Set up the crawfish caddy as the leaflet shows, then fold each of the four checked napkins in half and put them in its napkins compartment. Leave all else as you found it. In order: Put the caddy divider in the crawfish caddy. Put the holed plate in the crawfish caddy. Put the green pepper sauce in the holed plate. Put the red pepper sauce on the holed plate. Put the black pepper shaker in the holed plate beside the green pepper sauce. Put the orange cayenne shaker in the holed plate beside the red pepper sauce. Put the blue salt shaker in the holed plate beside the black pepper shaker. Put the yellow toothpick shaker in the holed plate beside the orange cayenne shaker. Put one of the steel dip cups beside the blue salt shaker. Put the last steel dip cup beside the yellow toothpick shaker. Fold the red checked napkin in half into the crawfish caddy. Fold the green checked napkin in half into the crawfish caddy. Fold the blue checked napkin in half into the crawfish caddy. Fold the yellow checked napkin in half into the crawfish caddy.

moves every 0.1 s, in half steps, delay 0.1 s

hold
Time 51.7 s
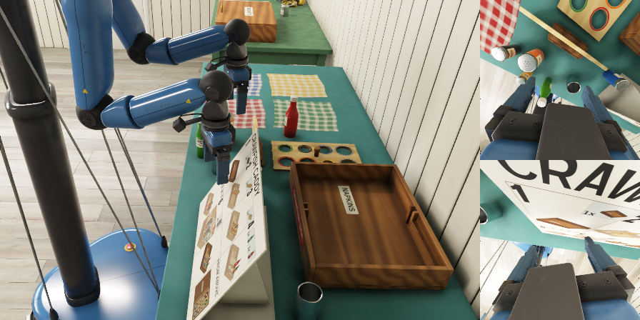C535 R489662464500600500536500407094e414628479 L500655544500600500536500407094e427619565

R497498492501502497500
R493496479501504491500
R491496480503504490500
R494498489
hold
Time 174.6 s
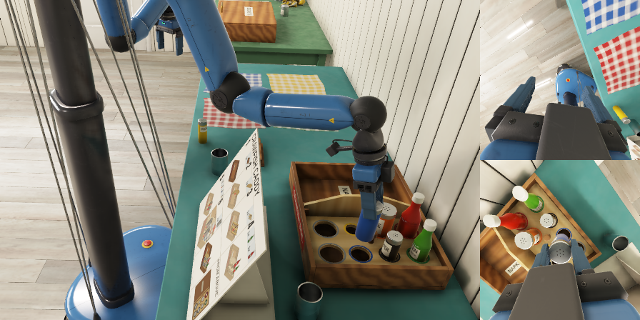C535 R580659423523596486449500414042e497609472 L434655659500600500579500439094e404618588

R500550496
R498528502500500500500
hold
hold
hold
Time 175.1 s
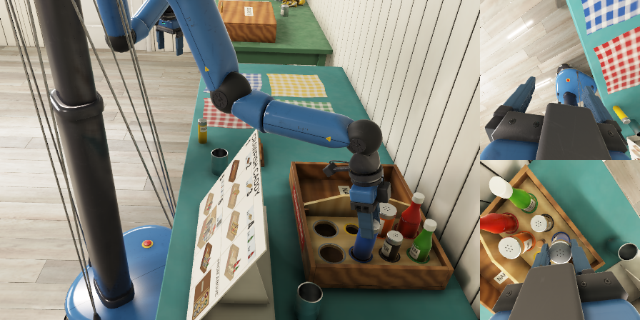C535 R580669421524596486450500413042e497609471 L434655659500600500579500439094e404618588

hold
R500500502
R500504504
R498508504500502500500
R498508502
R500508502
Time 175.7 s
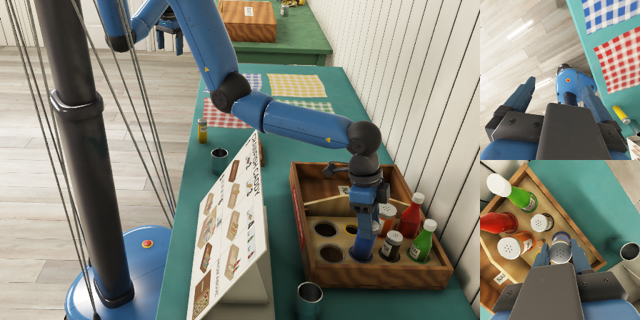C535 R580670422524596486450500414042e497609471 L434655659500600500579500439094e404618588

R500508500
R500508500
R500508500
R500510500
R500510500
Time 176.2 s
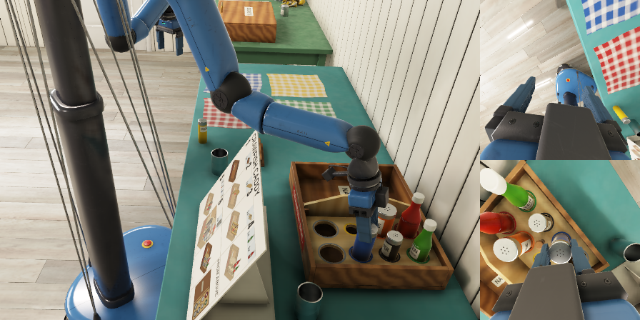C535 R580673422524596486449500414042e497609471 L434655659500600500579500439094e404618588

R498508500
R498508500
R498508500
R500508500
R500508500
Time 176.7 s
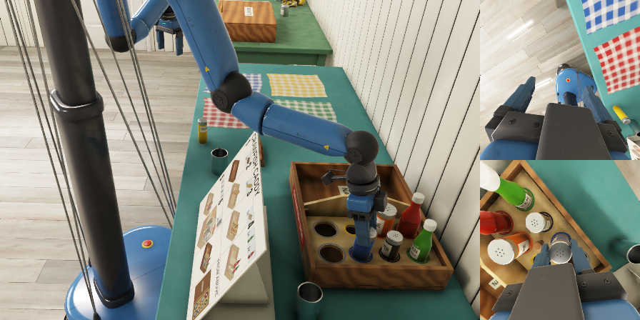C535 R580676422524596486449500414042e497609471 L434655659500600500579500439094e404618588

R500508500
R500510500
R500510500
R500508500
R498508500
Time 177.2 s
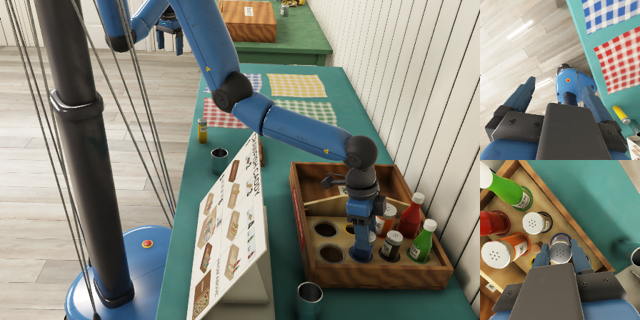C535 R580679422524596486449500414042e498609470 L434655659500600500579500439094e404618588

R498508500
R500510500
R500510500
R498498500
hold
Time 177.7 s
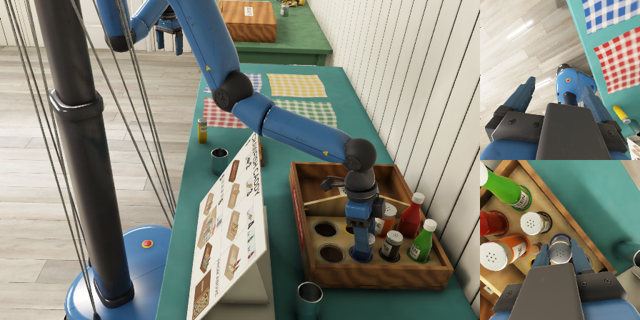C535 R580680422524596486449500414042e499608470 L433655659500600500579500439094e404618588

R502500500
hold
hold
hold
R498500500500500500514
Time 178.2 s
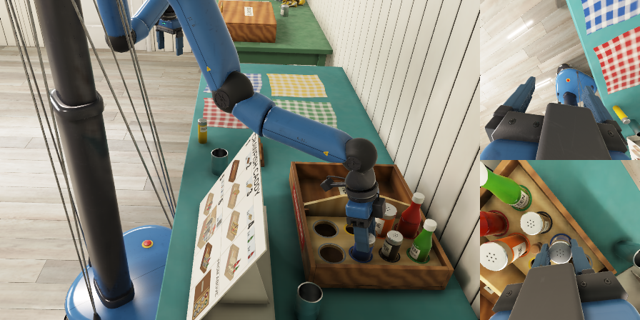C535 R580680422524596486449500414042e498608470 L434655659500600500579500439094e404618588

hold
hold
hold
hold
hold
R494478505
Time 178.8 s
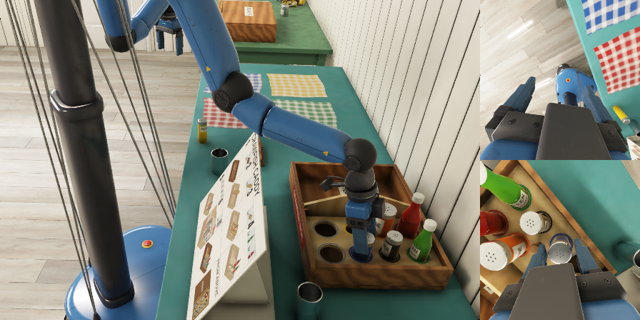C535 R580680422524596486449500414056e498609470 L434655659500600500579500439094e404618588

R489456509
R484438522500496500500
R480432540502494500500
R481452566502486502500
R483478586500478504500
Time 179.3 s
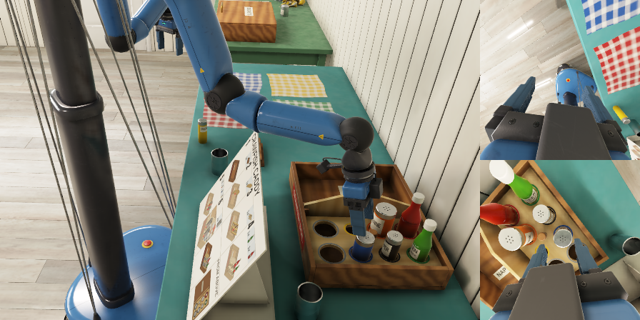C535 R576668427524596487451500413056e493612474 L434655659500600500579500439094e404618588

R484492596501474506500
R484496598503474506500
R486496598502476504500
R484496598502476504500
R480498599502474504500
